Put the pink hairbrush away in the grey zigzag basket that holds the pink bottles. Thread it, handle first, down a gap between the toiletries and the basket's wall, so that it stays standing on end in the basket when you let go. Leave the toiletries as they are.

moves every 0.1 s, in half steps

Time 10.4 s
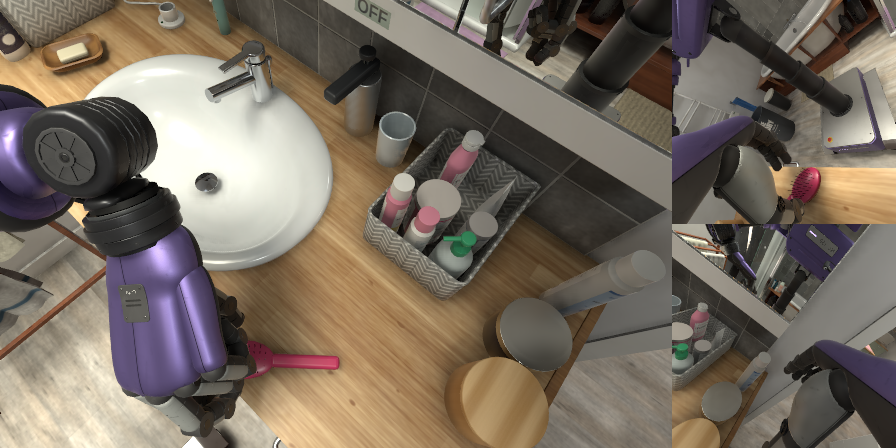C563 R600595257500600500565500576168t526482716i537682718m507683719r478684713l451681680e585552110 L464642269536593498503500600073t526466718i541367719m511367719r483430615l463431604e329584287

L504540492t501486498i499507499m500508499r500500497l500500498
L502540494502500498500t499505500i500499500m500500501r500500502l500501502
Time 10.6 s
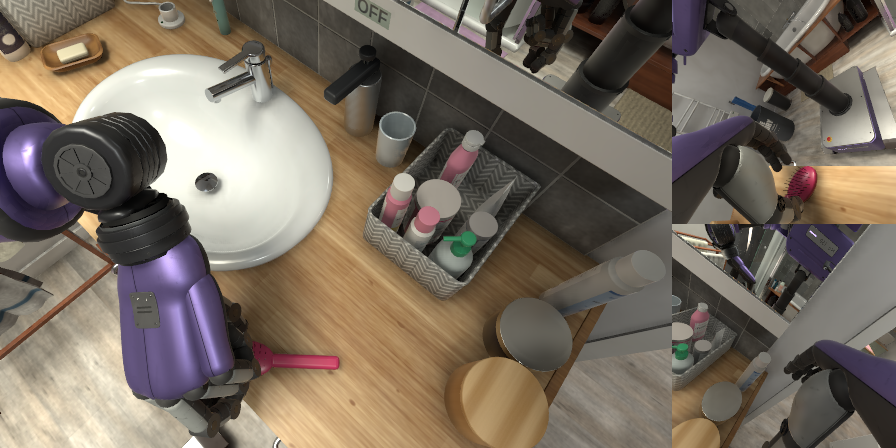C563 R600595257500600500565500576168t526482716i537682718m507683719r478684713l451681680e585552110 L465647268536593498503501600067t527463717i541369719m511369719r483430614l463431603e330586286

L498536498
L498528498i501498501
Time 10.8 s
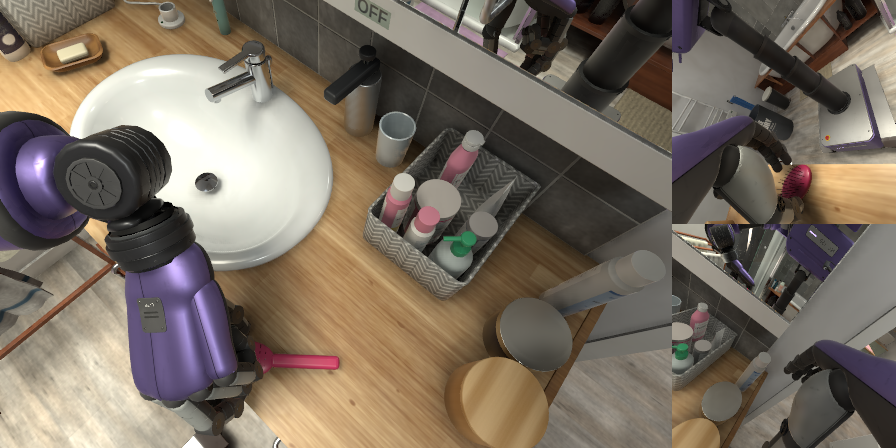C563 R600595257500600500565500576168t526482716i537682718m507683719r478684713l451681680e585552110 L465652268536593499503500600069t526465717i541369719m511370719r483430615l462432604e329587284

L498518498
L498512498
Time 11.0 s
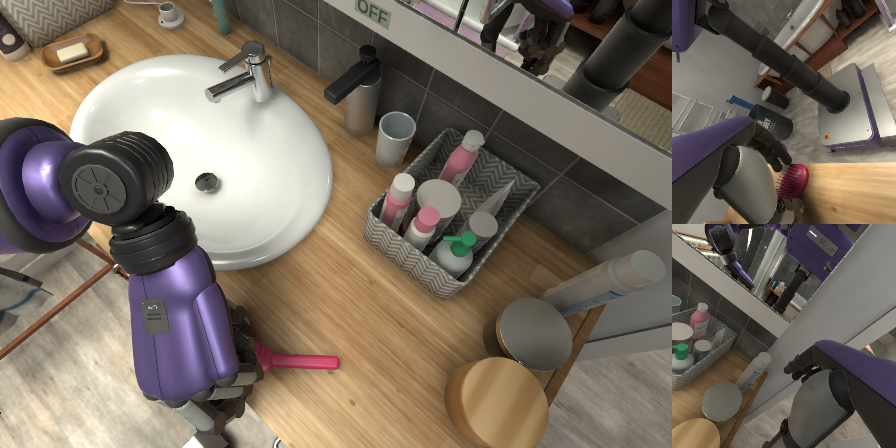C563 R600595257500600500565500576168t526482716i537682718m507683719r478684713l451681680e585552110 L465654268536593499503500600071t526466717i542369720m511370719r483430615l462432604e329588284

hold
hold
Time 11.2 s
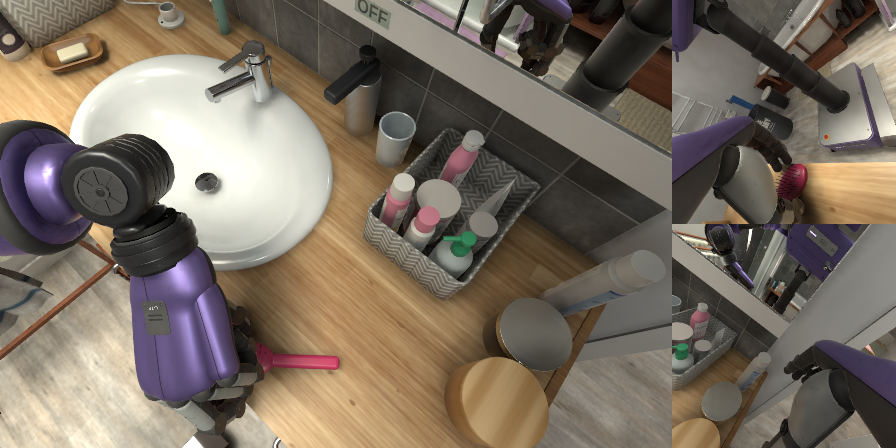C563 R600595257500600500565500576168t526482716i537682718m507683719r478684713l451681680e585552110 L465655268536593499503500600071t526466717i542370720m511370719r483430615l462432604e329588283

hold
Lt500495501i500506500m500505500
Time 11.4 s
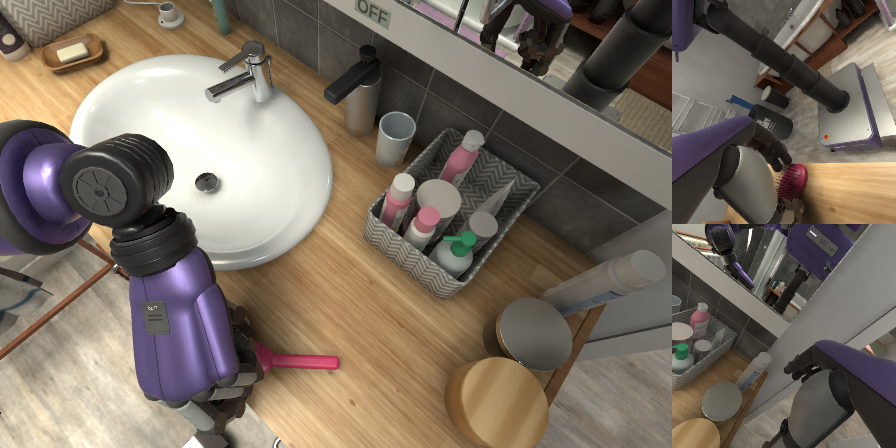C563 R600595257500600500565500576168t526482716i537682718m507683719r478684713l451681680e585552110 L465655268536593499503500600071t526466717i542370720m511370719r483430615l462432604e329588284

hold
Lt500495500i500506500m500505500
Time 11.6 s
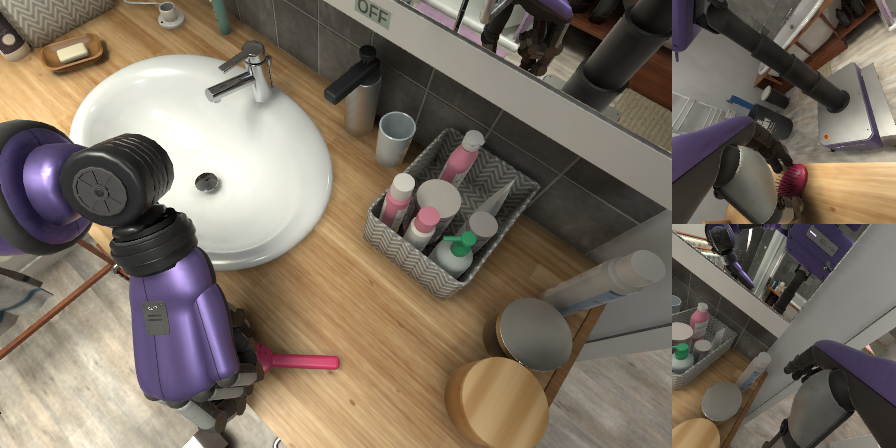C563 R600595257500600500565500576168t526482716i537682718m507683719r478684713l451681680e585552110 L465655268536593499503500600062t526462718i542375720m511374719r483430615l462432604e329588284

Lt500495500i500506500m500505500
Lt500495500i500506500m500505500
